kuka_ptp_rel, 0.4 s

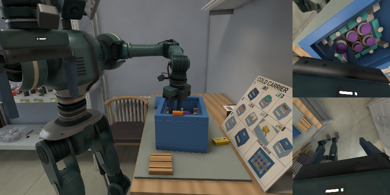R joints -26 113 47 116 -63 97 -138, 354 -325 350, 0 0 -100, 0 -100 0, 110. L joints 89 37 -97 102 -88 89 38, 426 152 149, -12 7 -99, 46 89 0, 32. Torso joints 484. Base. Camera 676 -506 445, -48 82 -31, 87 49 -5

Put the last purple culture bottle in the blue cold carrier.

L: PTP_REL {A1 -1.06, A2 -0.15, A3 -0.55, A4 -0.36, A5 -1.05, A6 -0.98, A7 -0.14}
L: GRIP(0.2)
